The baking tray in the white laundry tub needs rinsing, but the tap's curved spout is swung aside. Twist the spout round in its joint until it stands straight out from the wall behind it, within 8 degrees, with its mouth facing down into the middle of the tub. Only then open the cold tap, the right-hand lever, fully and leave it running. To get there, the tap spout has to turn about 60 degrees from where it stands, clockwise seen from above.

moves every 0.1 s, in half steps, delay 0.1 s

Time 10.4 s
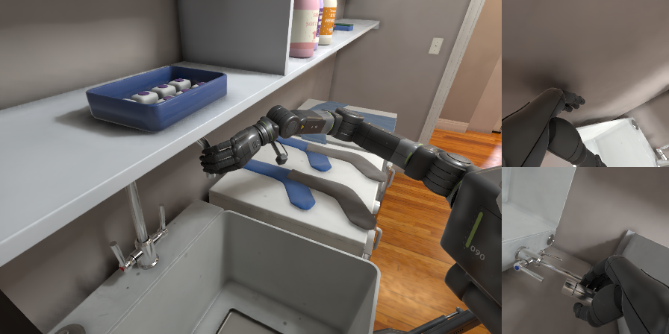C531 R475592398405531505495500400019t515528624i521563626m504562626r488565622l472568609e581592466 L545612248429527565563482576096t515512623i521394624m504394625r487393622l472396602e628665251

Rt500504500m500494500r500494500
Rt500504500i500500499m500499500r500494500
Rt500505500r500494500
Rt500501500m500498499r500499499
Rt501509497i500494498m500494498r500497499l500499500
Rt502518493i499489496m500492496r500496498
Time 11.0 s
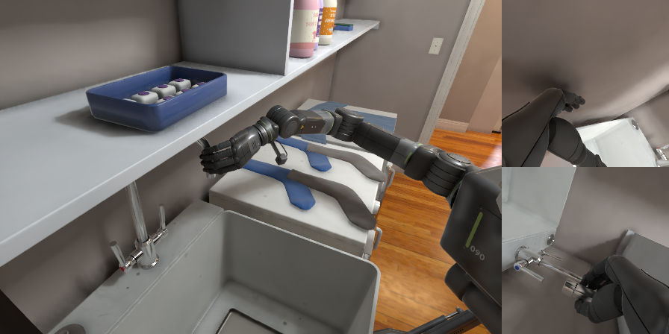C531 R475592398405531505495500400014t515532625i521564626m504560626r487559622l472570609e581592466 L545612248429527565563482576096t515512623i521394624m504394625r487393622l472396602e628665251

Rt503524490i499486495m500491496l500498500
Rr501495498
R507496497t502520492i500486495l500498500
R511496491l500497500
R518496481499500498500
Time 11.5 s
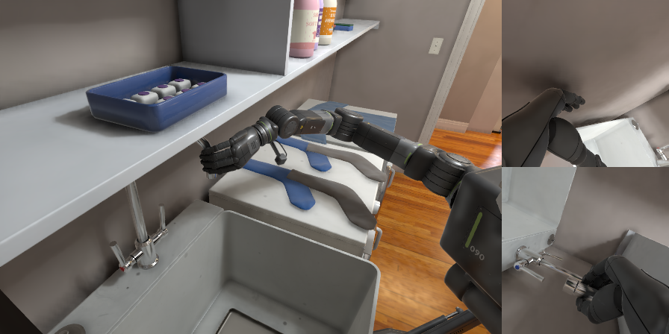C531 R475592398405531505495500400007t515537623i521562625m503556625r488558621l472569609e581592466 L545612248429527565563482576096t515512623i521394624m504394625r487393622l472396602e628665251

R522496471
R526496460499498498500e496490495
R528496450498496496500e492486491
R529496441t502518493i499485495m501495498l500497499
R526496434500498496500
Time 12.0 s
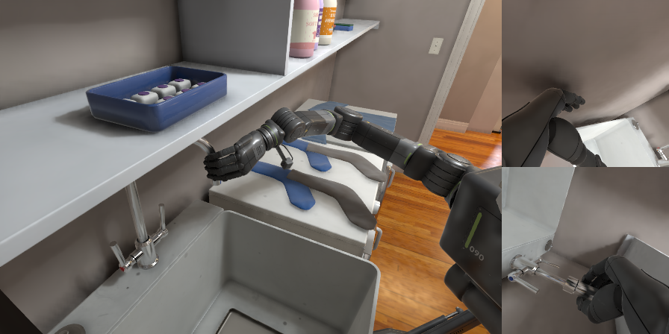C531 R479592388406533504496500400004t515539622i521562625m503554624r488556621l472568609e578589463 L545612248429527565563482576096t515512623i521394624m504394625r487393622l472396602e628665251

R523496429500498496500
R518496427498496496500
R513498425498496496500
R510496423500496496500t501515494i499485494l500498500e465488456
R504496424500496496500m500498500l500500501e466484452
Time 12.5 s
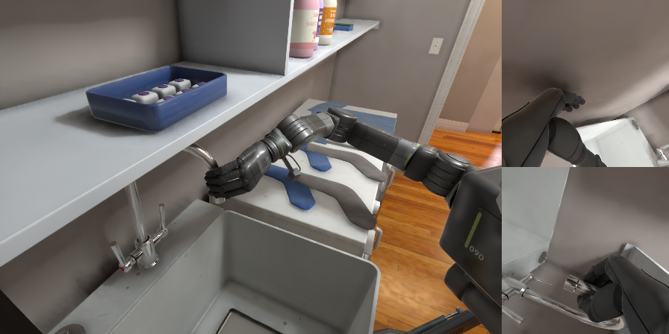C531 R481592371407537503497500400000t515541622i521560625m504552623r488554620l472566608e569587453 L545612248429527565563483576096t515512623i521394624m504394625r487393622l472396602e628666251

R500496426500494496500e467488451
R498496431t502514495i500487496m500497499l500499500e469490450
R499496437498496496500
R499496448
R501498458499496498500t502516494i500488495m500497499l500499500
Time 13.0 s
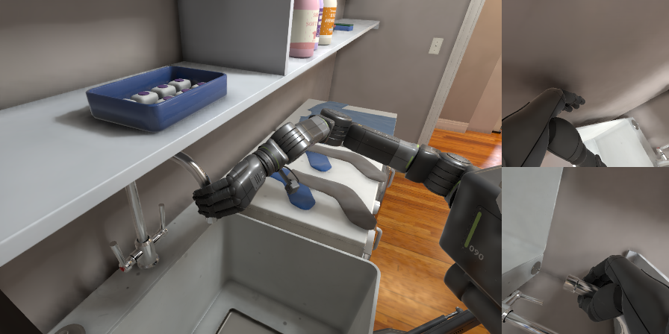C531 R477592356408540502498500400000t515541622i520557624m504549623r488554620l472564609e562585441 L545612248429527565563483576096t515512623i521394624m504394625r487393622l472396602e628665251

R506496469
hold
hold
hold
Rt501509497i500495498m500499499
R517496488t500500499i500499500m501500500
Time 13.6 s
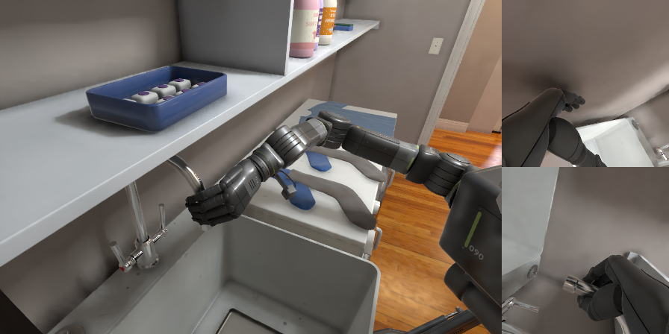C531 R475592352409540501499500400000t515541622i521555624m504548623r488554620l473564609e561585439 L545612248429527565563483576096t515512623i521394624m504394625r487393622l472396602e628665251

R517496490t500499500i500501500m500501500r500501500l500501500
R521494493t500500499i500501499m500502500r500502500l500502500
R530488498t501502499i500502499m499503500r500503500l500503500
R539480498t501502499i500501500m500504500r500504500l500504500
R553476496499500498500t502496499i500508500m500511500r500510501l500508500
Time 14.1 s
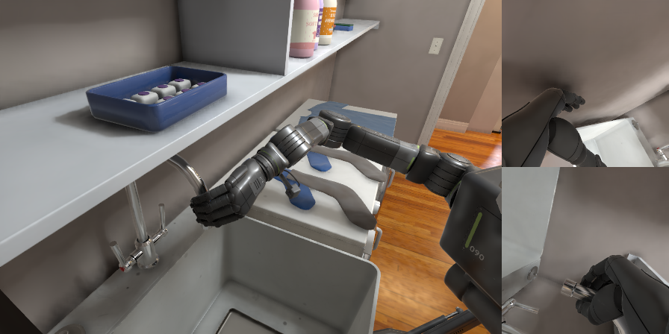C531 R479591353409541501499500400012t514530624i521561624m503554624r488557620l473567609e562585441 L545612248429527565563482576096t515512623i521394624m504394625r487393622l472396602e628665251

R569474498497502497500t502490500i500517501m500517500r500514501l500512500e516482521
R577480512495506493500t502491499i499517501m501520499r500512501e519490529
R565496535493512490500t501493500i500507501m500513501r499508501l500504500e523502538
R533510560490516487500t500498500i500498500m500503501l500499500e528508544
R505518576490516487500r500502500l500498500e531512545
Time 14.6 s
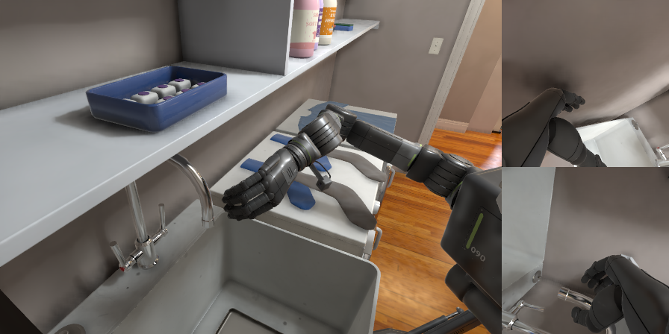C531 R494588357411546504493496400042t516519624i521576626m504576625r488572622l473578609e566583448 L546612248429527565563482576096t515512623i521394624m504394625r487393622l472396602e628666251

R478524580489516485500r500501500e526518539 L501498502
R460524572489516485500e514518522
R442526556489518485500e499514503
R431524541487518486500e488508488
R424526531487518486500
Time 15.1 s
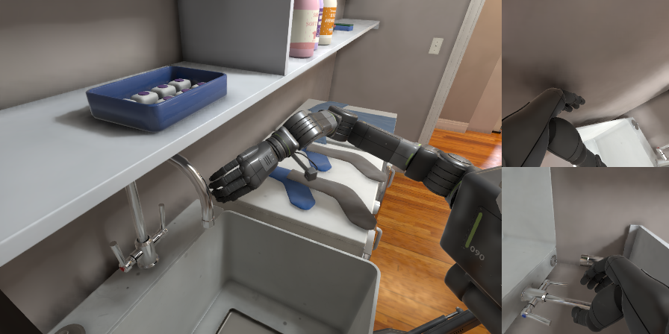C531 R484596376420558512476487404038t515520624i521573625m504574625r487574622l473576609e571587456 L546612248429527565563483576096t515512623i521394624m504394625r487393622l472396602e628666251

R424528525490516487500
R423532523491514489500
R425536524492514491500 L501498502
R430542524492512492500
R432546524492512492500
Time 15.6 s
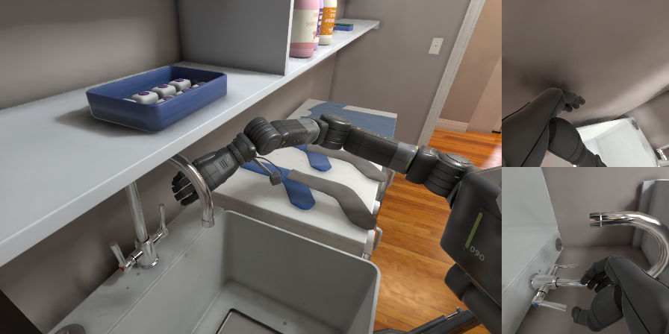C531 R461607384430569517460482410038t515520624i521573625m504574625r487574622l473576609e563591445 L545612248429527565563482576096t515512623i521394624m504394625r487393622l472396602e628666251

R438548523495510493500
R447546519496506495500e479514461
R458542514
R467534510500502500500
R476528506
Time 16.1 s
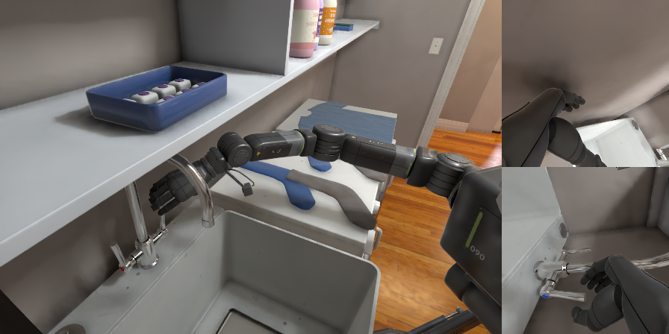C531 R448620388434573518455481413038t515520624i521573625m504574625r487574622l473576609e558596436 L545612248429527565563483576096t515512623i521394624m504394625r487393622l472396602e628665252

R485518505
R495508502
hold
hold
hold
Rt500502500i500498500m500497500r500497500l500497500
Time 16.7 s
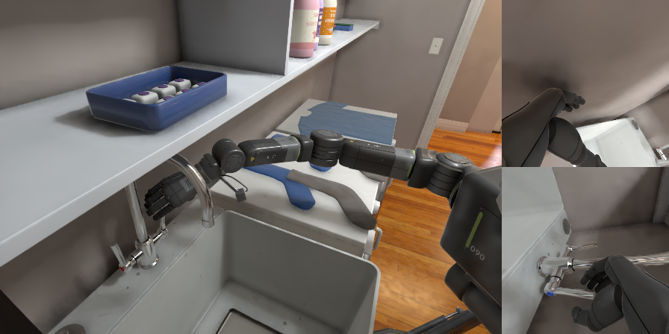C531 R445622389434573519454481413038t515520624i521573625m504574625r487574622l473576609e557597434 L545612248429527565563482576096t515512623i521394624m504394625r487393622l472396602e628665252

Rt500504500i500495500m500495500r500495500l500495500
Rm500495500r500495500l500495500
Rt499503500i500495500m500495500r500495500l500495500
Rt499503500i500495500m500495500r500495500l500495500
Rt500503500i500495500m500495500r500495500l500495500
Rt500503500i500495500m500495500r500495500l500495500
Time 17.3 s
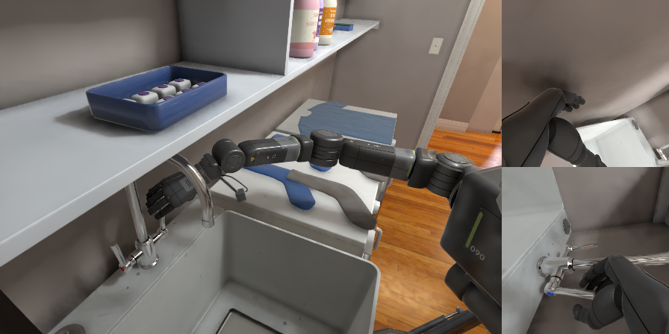C531 R445622389434573519454481413025t515525624i521565625m504565625r487565622l473568609e557597434 L545612248429527565563482576096t515512623i521394624m504394625r487393622l472396602e628665252

Rt500504500i500495500m500495500r500495500l500495500
Rt500504500i500495500m500494500r500495500l500495500
Rt500504500i500499500m500494500r500495500l500496500
Rt500504501m500494500r500495500l500495500
Rt500504500i500501499m500494499r500494500l500495500
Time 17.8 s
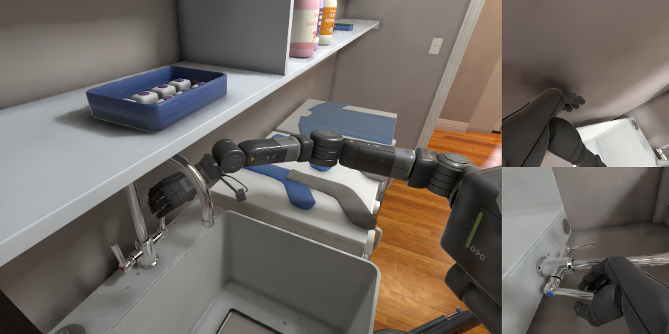C531 R445622389434573519454481413014t515530624i521561626m504557626r487557622l473561609e557597434 L545612248429527565563482576096t515512623i521394624m504394625r487393622l472396602e628665252

Rt500505500m500499499r500494500l500495500
R503498501t500506500l500495500
Rt500505500i500501500
Rt500505500
Rt500506498i500498500m500498499r500503500l500503500
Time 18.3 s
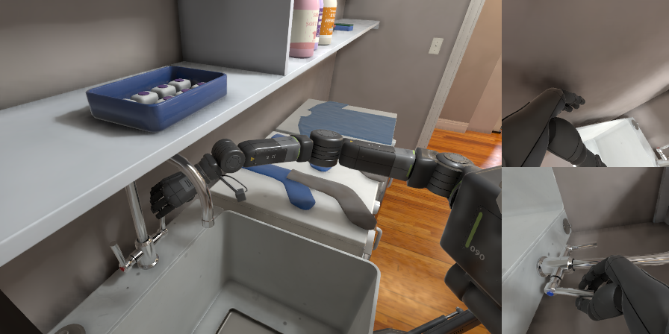C531 R445623389434573519454481413008t515536625i521563625m504556625r487551622l473554609e557597434 L545612248429527565563482576096t515512623i521394624m504394625r487393622l472396602e628665252

Rt502517494i499492498m501495498
Rt503522490i499489496m501493497
R508498494500498504500t503525488i499487495m501492496
R515498489501496506500t504528486i499485494m500491496
R526500484503494507500t505531483i499482493m500491495
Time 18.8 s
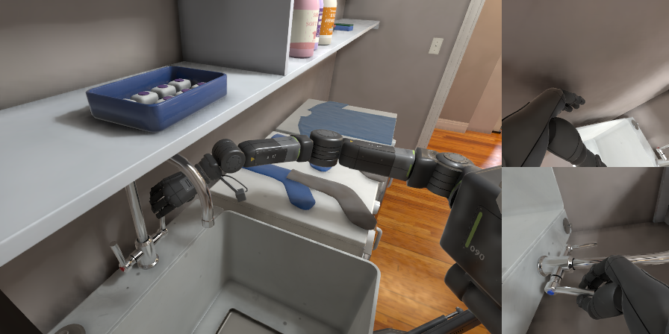C531 R445623389433572519455481413003t515540624i521562625m504555625r487554622l473557609e557598434 L545612248429527565563482576096t515512623i521394624m504394625r487393622l472396602e628665252

R532504479504494509500t506534481i499480492m501490495
R534508478505492511500t507537477i500477490
R535512476505492511500t507536478
R535518476507492510500i499476490m500494497
R533522475509490509500
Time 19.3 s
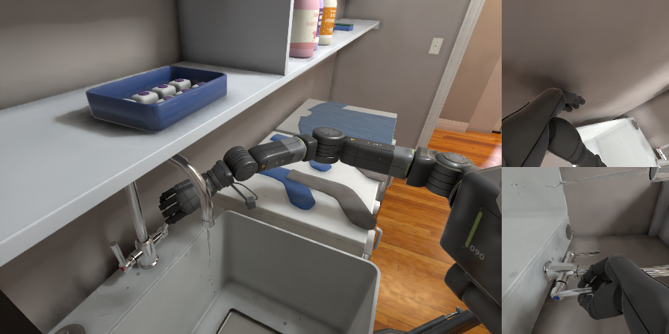C531 R452625386426565518461480410000t514543623i525562625m505550623r487554622l473557609e561599442 L545612249429527565563483576096t515512623i521394624m504394625r487393622l472396602e628665252

R529526476509490509500t509536479m500493497r500499500l500498500
R526528475509492509500t508536478i494485493m501491496r500498500
R522528471509492509500t508533479i496493497m501490495l500498500
R518530470508492508500e502532499 L502500495
R514530472507492506500i498491496e500536496
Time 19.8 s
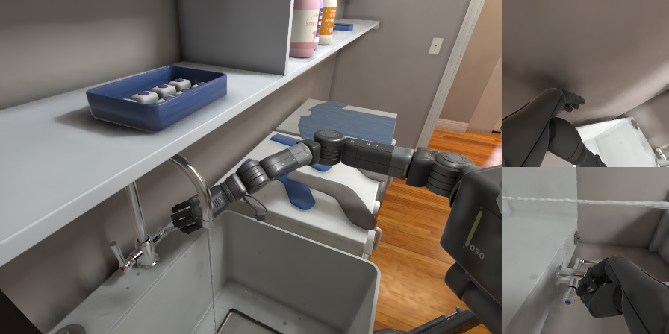C531 R458631385419556519468485406000t511548621i521550621m502552624r487552622l473555609e564606447 L546612249429527565563483576096t515512623i521394624m504394625r487393622l472396602e628665252

R512532473508494503500i499489495e499532494
R508532474506494499500l500499500e497526493
R507530475504494498500e496524491
R505532476504496498500e498522490
R504532479e498518490
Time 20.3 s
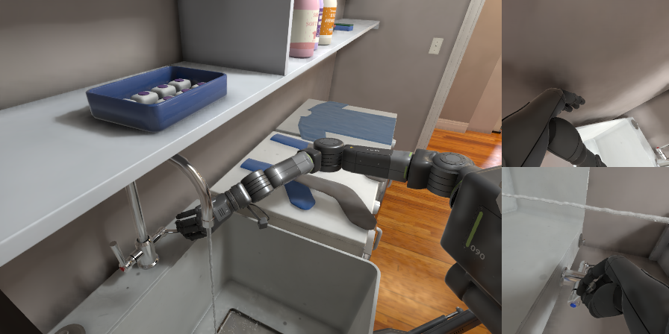C531 R459635384415549520471489405000t511548621i523550622m501551623r487552622l473554609e565613447 L546611249429527565563483576096t515512623i521394624m504394625r487393622l472396602e628665251

R504530479501496493500
hold
hold
hold
R503526477
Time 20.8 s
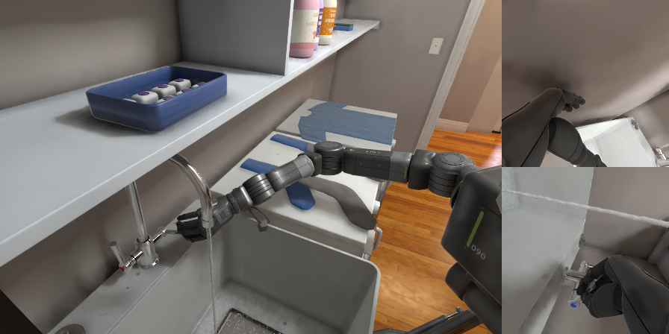C531 R459635384414547521471490405000t511548621i523550622m501551623r487552622l473553609e565614447 L546612249429527565563483576096t515512623i521394624m504394625r487393622l472396602e628665252

hold
hold
hold
hold
hold
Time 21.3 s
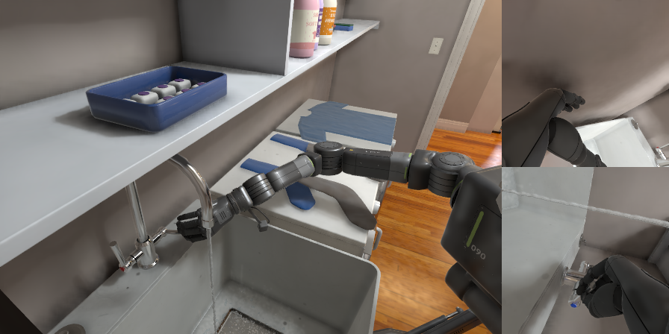C531 R459635384414547521471490405000t511548621i523550622m501551623r487552622l473553609e565614447 L546611249429527565563483576096t515512623i521394624m504394625r487393622l472396602e628665251

hold
hold
R501526478
hold
hold
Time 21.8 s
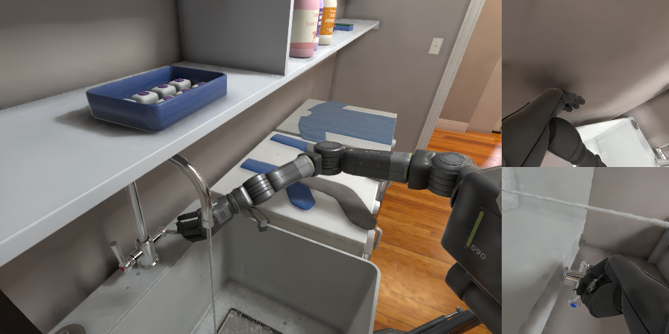C531 R459635384414547521471490405000t511548621i523550622m501551623r487552622l473553609e565614447 L546611249429527565563483576096t515512623i521394624m504394625r487393622l472396602e628665251

hold
hold
hold
hold
hold
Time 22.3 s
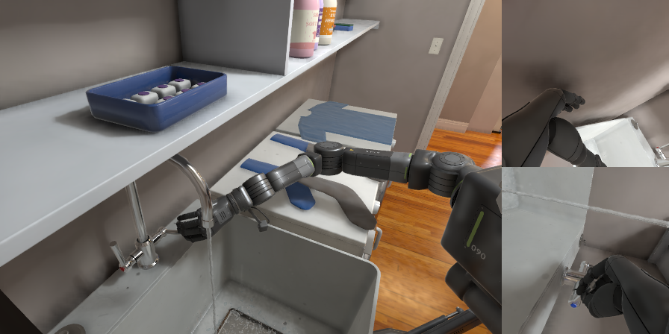C531 R459635384414547521471490405000t511548621i523550622m501551623r487552622l473553609e565614447 L546611249429527565563483576096t515512623i521394624m504394625r487393622l472396602e628665251

hold
hold
hold
R504534479497496488500
R506544480496496486500
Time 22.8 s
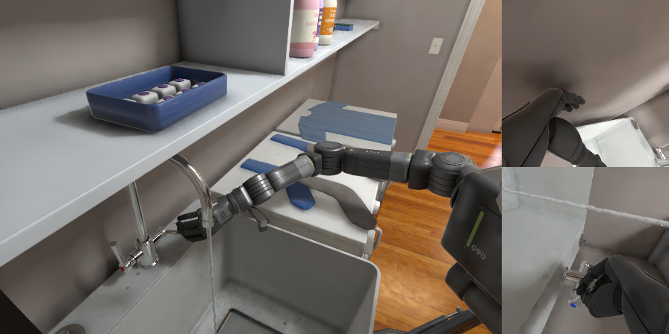C531 R459635384414547521471490405000t511548621i523550622m501551623r487552622l473553609e565614447 L546611249429527565563483576096t515512623i521394624m504394625r487393622l472396602e628665251

R507550482495496485500e499518492
R507556482496496482500e499522492
R508560483e497514493
R508560483496498480500
R508552483
